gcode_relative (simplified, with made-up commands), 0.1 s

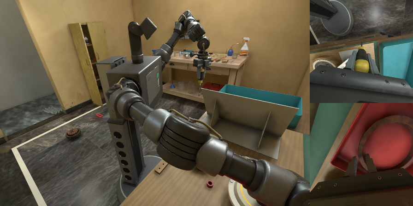R 600 -560 46, 0 0 -100, -88 -47 1, 26. L 380 255 286, -1 0 -100, 71 71 0, 29. Base. Camera 410 -756 634, -31 82 -48, 95 31 -7

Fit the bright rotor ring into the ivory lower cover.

T1 G91 G1 X-3.8 Y5.7 Z22.4 A0.0 B0.1 C-3.0 S26.0
T2 G91 G1 X0.0 Y0.0 Z0.0 A0.0 B0.0 C0.0 S0.0
